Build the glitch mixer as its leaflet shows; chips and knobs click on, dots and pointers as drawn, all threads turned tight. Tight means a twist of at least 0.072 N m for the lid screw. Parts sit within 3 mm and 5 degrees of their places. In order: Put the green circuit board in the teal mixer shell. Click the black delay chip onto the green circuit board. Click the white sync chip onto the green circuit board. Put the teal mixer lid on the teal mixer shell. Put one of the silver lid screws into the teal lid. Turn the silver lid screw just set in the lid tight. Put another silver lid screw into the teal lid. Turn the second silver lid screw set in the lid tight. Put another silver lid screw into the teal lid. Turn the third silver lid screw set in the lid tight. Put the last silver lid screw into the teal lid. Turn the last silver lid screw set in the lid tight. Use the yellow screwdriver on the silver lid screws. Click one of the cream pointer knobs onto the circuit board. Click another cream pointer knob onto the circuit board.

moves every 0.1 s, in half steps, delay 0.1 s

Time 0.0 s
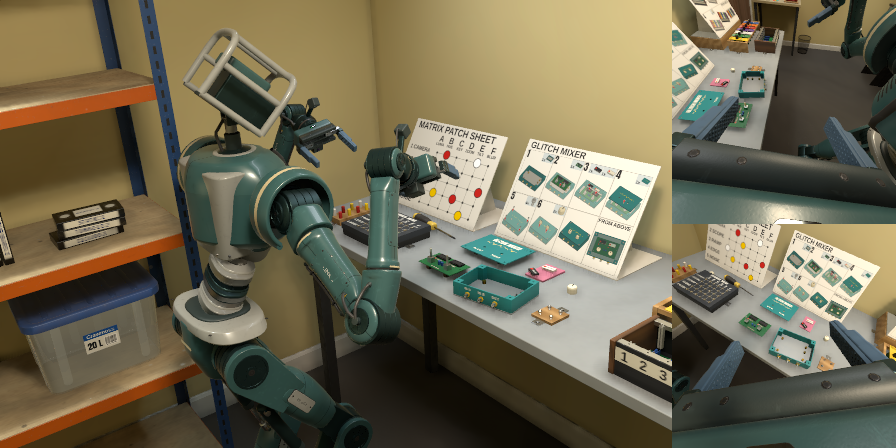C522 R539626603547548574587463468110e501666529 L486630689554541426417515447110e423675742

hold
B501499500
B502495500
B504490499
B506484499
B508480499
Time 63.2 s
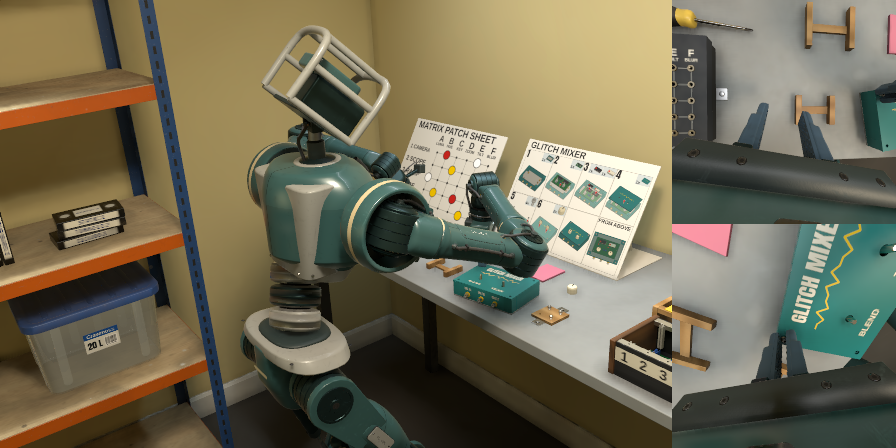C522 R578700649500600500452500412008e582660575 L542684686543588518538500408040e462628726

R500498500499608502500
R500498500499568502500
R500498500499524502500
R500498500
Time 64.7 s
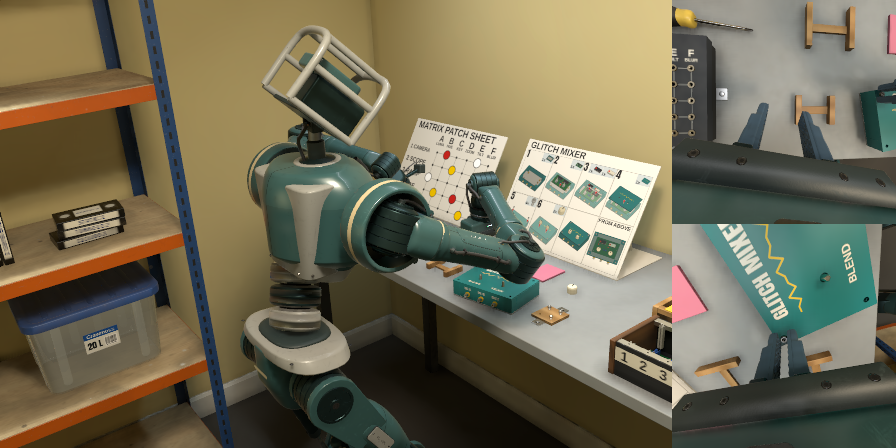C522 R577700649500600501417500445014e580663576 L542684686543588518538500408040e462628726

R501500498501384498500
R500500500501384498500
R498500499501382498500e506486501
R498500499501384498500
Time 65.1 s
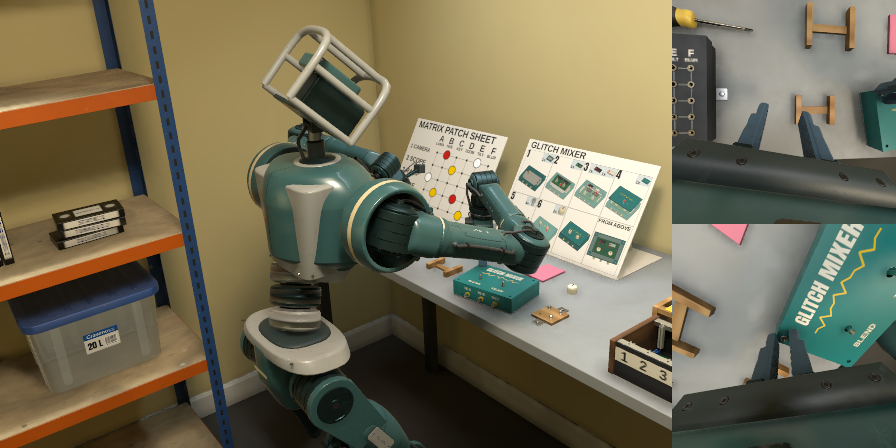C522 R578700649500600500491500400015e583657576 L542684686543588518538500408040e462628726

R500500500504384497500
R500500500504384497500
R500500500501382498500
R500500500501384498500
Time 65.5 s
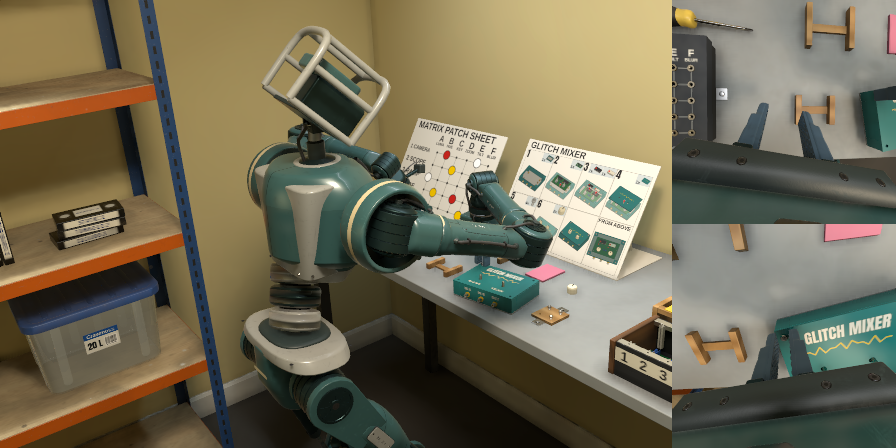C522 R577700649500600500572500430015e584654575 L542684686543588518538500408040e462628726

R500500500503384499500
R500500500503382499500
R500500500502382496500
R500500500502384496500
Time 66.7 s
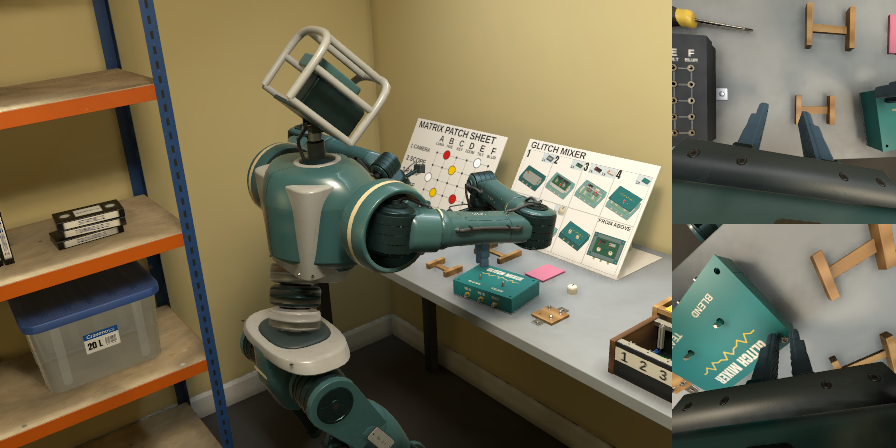C522 R577700649500600500467500594015e587644575 L542684686543588518538500408040e462628726

R500500500503384499500
R500500500501384498500
R500500500501400498485
R500500500501482498500
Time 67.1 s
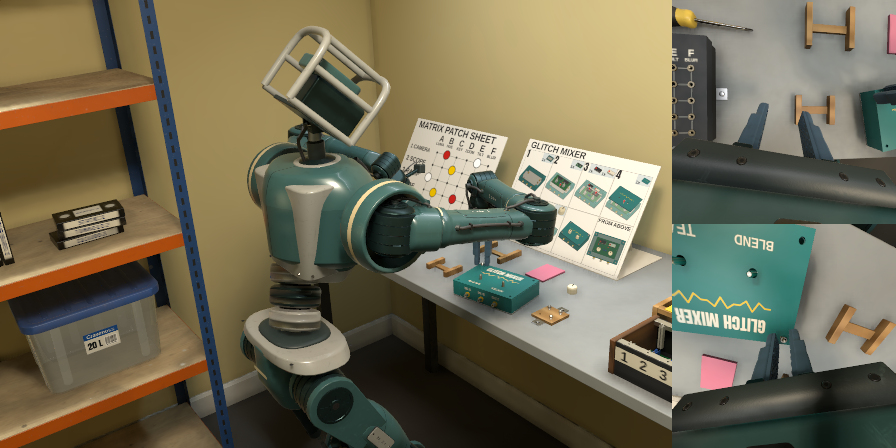C522 R578699649500600500406500535014e587642575 L542684686543588518538500408040e462628725

R500500500500570500500
R500500500499610502500
R500500500498616504500
R500500500498616504500e496516503
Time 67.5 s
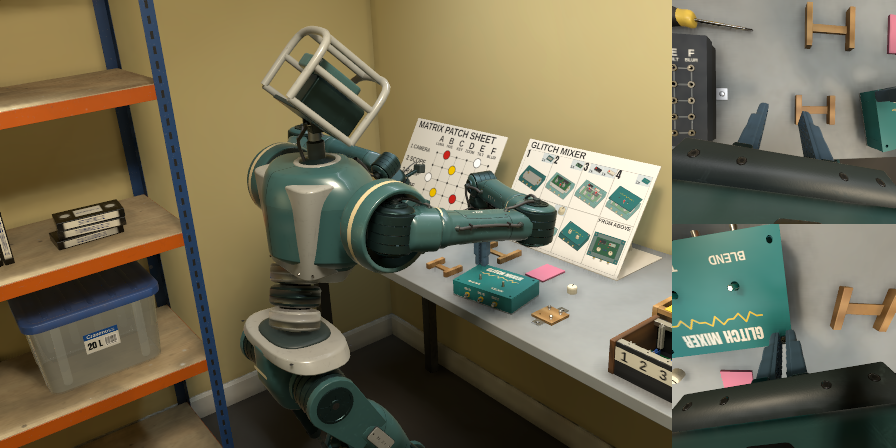C522 R577700649501600500434500575007e587643575 L542684686543588518538500408040e462628726

R500500500499616502500
R500500500499616502500
R501500498498616504500
R501500498496618503500
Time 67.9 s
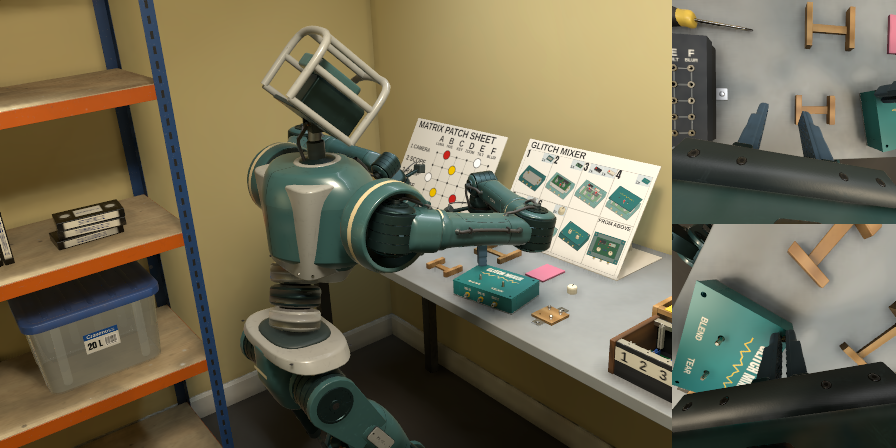C522 R577700649500600500517500598007e586645575 L542684686543588518538500408040e462628725

R501498498497618501500
R500498500497616501500
R500498500499616502500
R500498500499616502500
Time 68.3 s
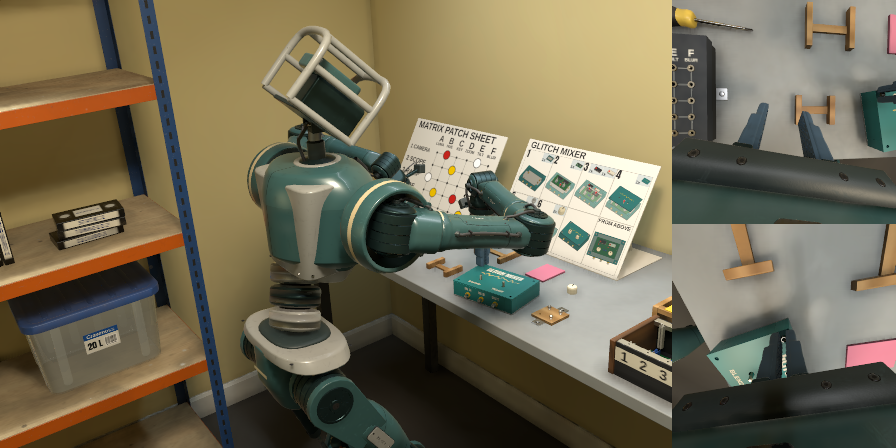C522 R578700649500600499588500548007e586648575 L542684686543588518538500408040e462628726

R500498500499618502500
R500498500498618504500
R497498501498616504500
R499498502498616504500e492522502
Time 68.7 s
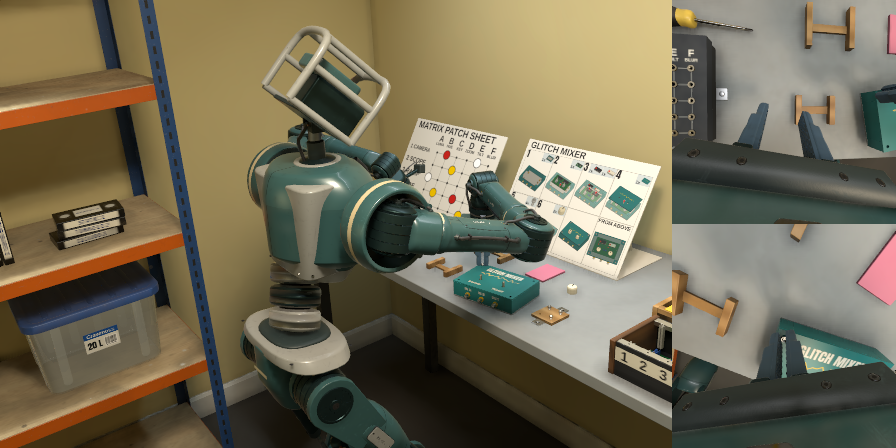C522 R578700649500600500592500461007e585651575 L542684686543588518538500408040e462628725

R500498500499618502500
R500498500499616502500
R500498500499616502500
R500498500498616504500
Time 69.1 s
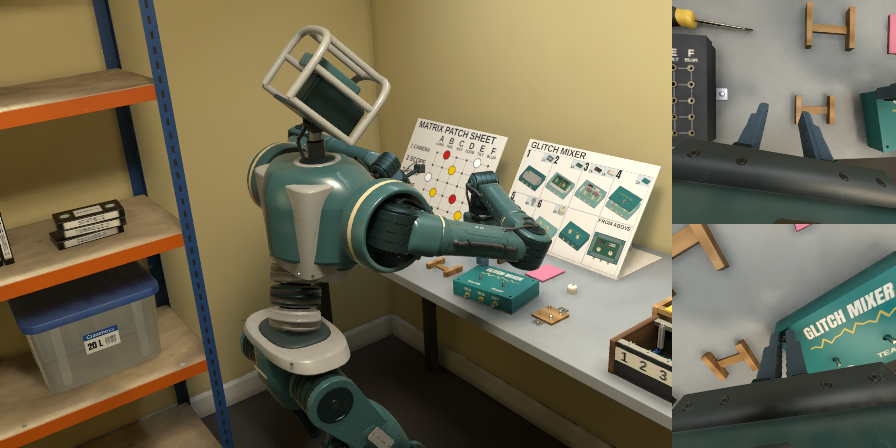C522 R578700649500600500528500404007e584655575 L542684686543588518538500408040e462628726

R500498500498618504500
R502498501499618502500
R499498502499616502500
R499498502498616504500
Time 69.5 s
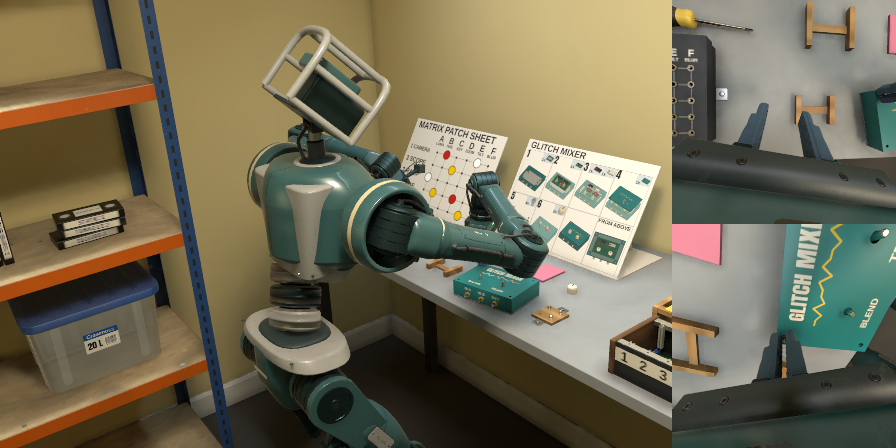C522 R578700649500600501442500418007e582659575 L542684686543588518538500408040e462628726

R499498502498600504510
R500498500500518500507
R498500499501430498500
R501502498501390498500
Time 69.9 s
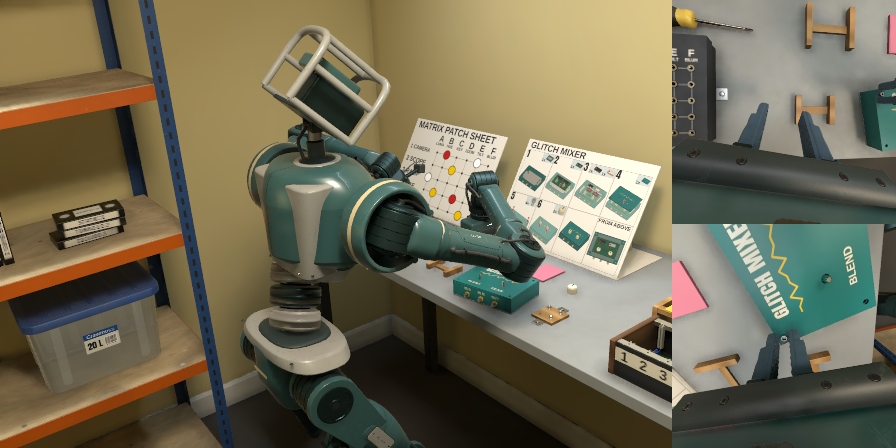C522 R577700649500600501417500445014e580662576 L542684686543588518538500408040e462628726

R501500498501382498500
R500500500502382496500
R500500500502384496500
R498500499501384498500
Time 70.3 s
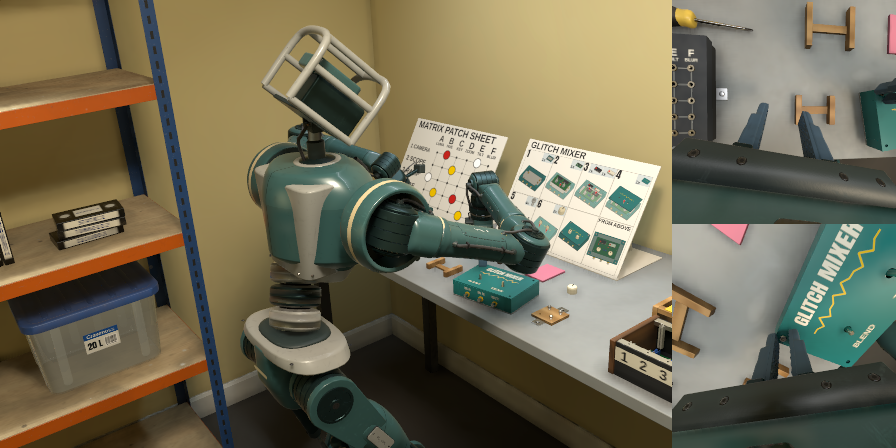C522 R578700649500600500491500400014e583657575 L542684686543588518538500408040e462628726

R500500500501384498500
R500500500503382499500e504490500
R500500500501384498500
R500500500502384496500
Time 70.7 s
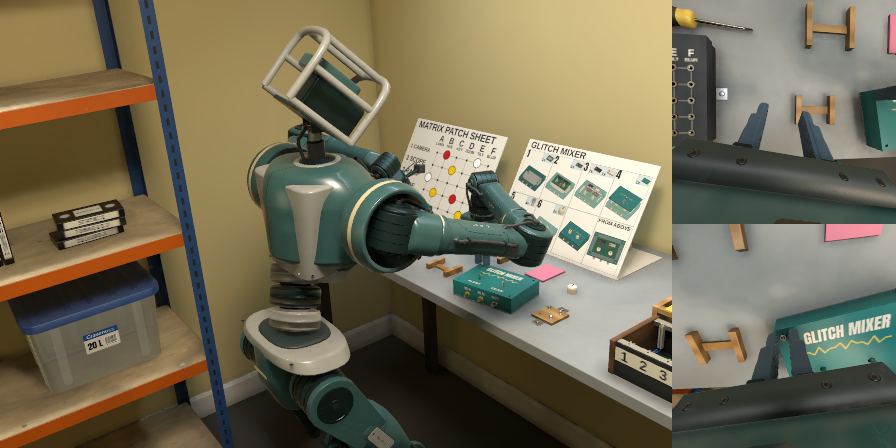C522 R577700649499600500572500430014e584653575 L542684686543588518538500408040e462628726

R500500500504382497500
R498500499503384499500
R500500500501384498500
R500500500501382498500
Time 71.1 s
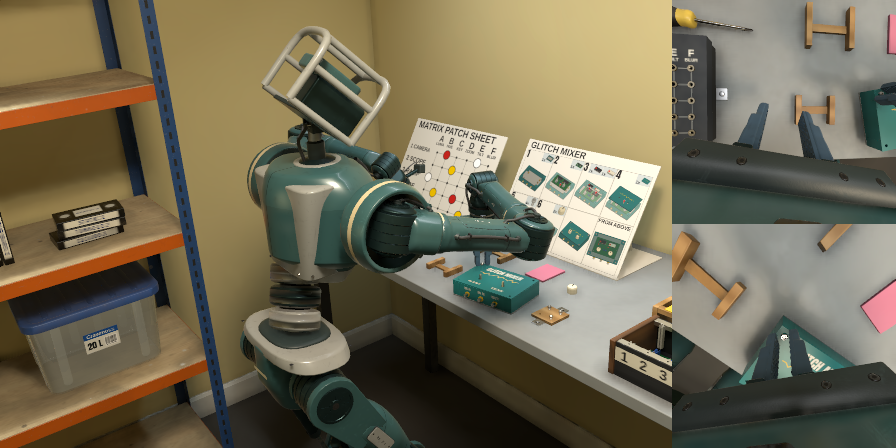C522 R578700649500600500599500512014e585650575 L542684686543588518538500408040e462628725

R500500500501382498500
R500500500503384499500
R500500500503384499500
R500500500501384498500
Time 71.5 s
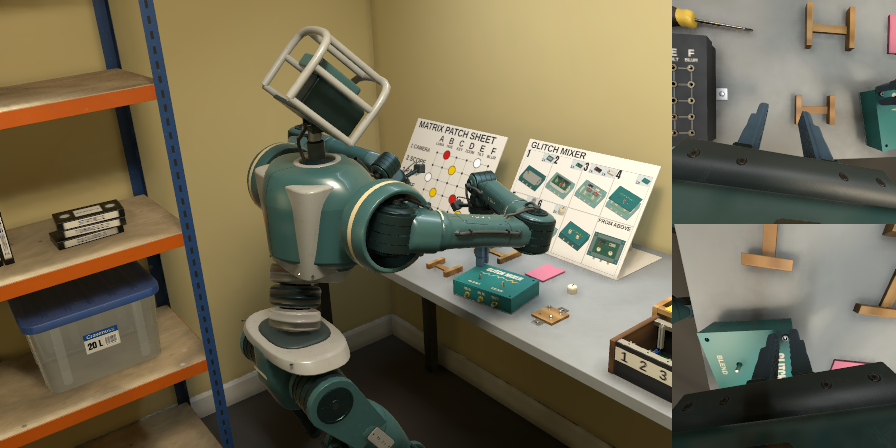C522 R578700649500600500553500585014e586647575 L542684686543588518538500408040e462628725

R500498500501382498500
R498500499503384499500
R500500500503384499500
R500500500502382496500
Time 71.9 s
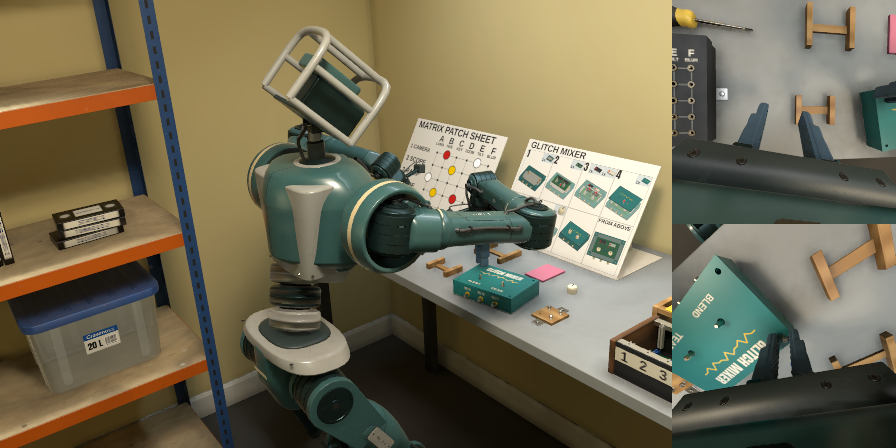C522 R577700649500600500467500594014e587644575 L542684686543588518538500408040e462628726

R500500500502382496500
R500500500501384498500
R500500500501394498500
R500500500500434500500
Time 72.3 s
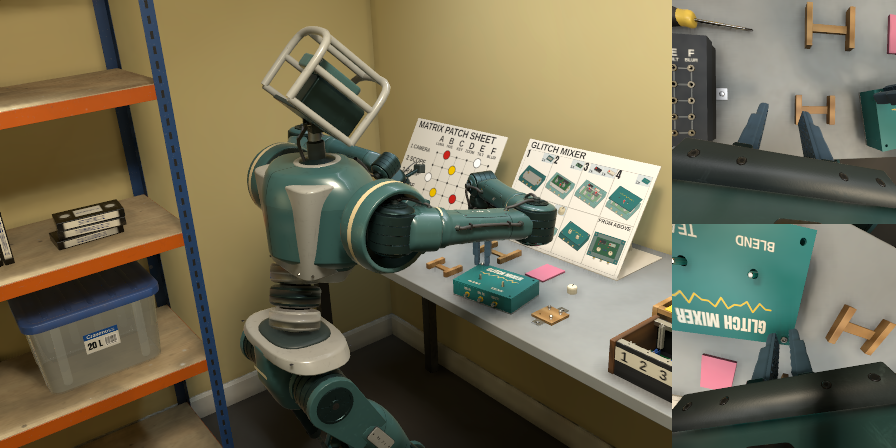C522 R578699649500600500406500534014e587642575 L542684686543588518538500408040e462628726

R500500500500476500500
hold
hold
hold
hold
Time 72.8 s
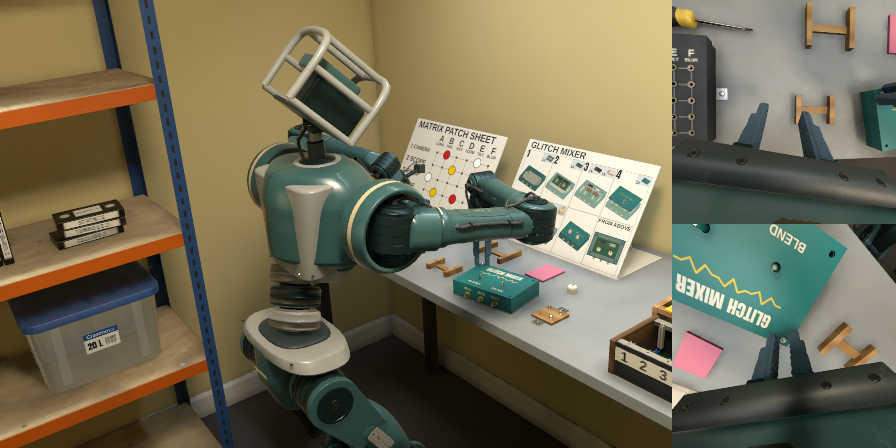C522 R578700649500600500401500515014e587641575 L542684686543588518538500408040e462628725

hold
R500502500
hold
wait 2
R502500501499548502486
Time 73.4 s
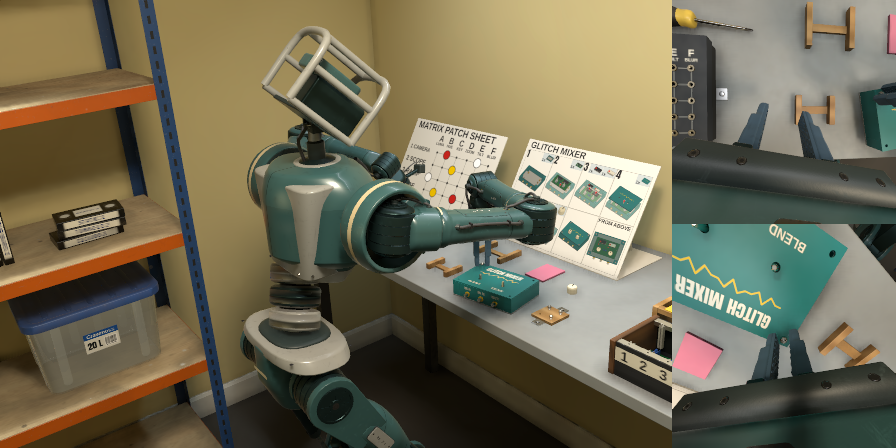C522 R578700649500600500401500515014e587641575 L542684686543588518538500408040e462628725

R504500502499598502500
R501500503499616502500
R502500501499616502500
R500500500499616502500
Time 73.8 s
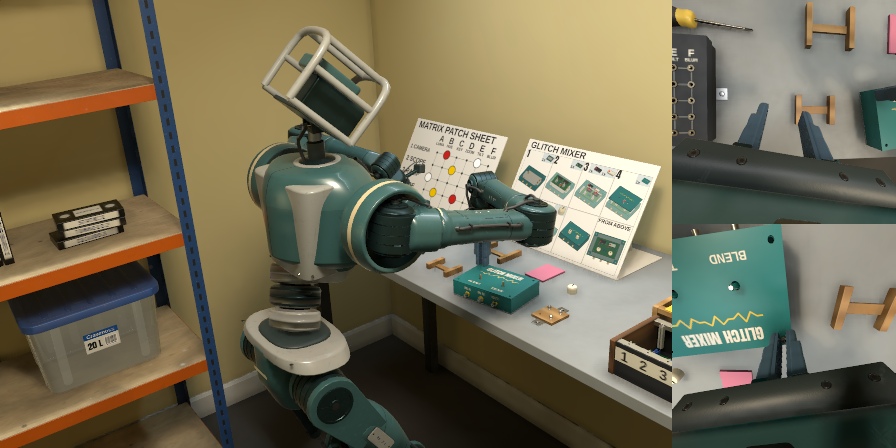C522 R578700649500600500434500575007e587643575 L542684686543588518538500408040e462628725

R500500500497616501500e496516498
R500500500496618503500
R500500500498618504500
R501500498499616502500
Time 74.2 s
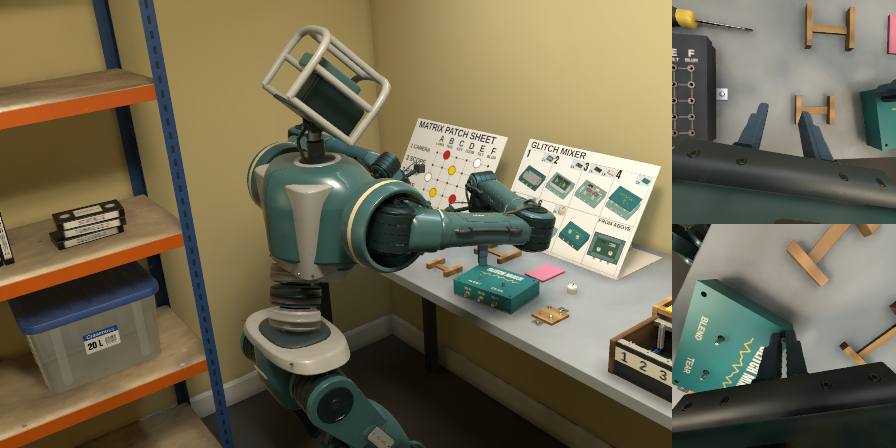C522 R578700649500600500517500598007e586646576 L542684686543588518538500408040e462628726

R501500498499616502500
R500500500497616501500
R500500500496616503500
R498500499498616504500
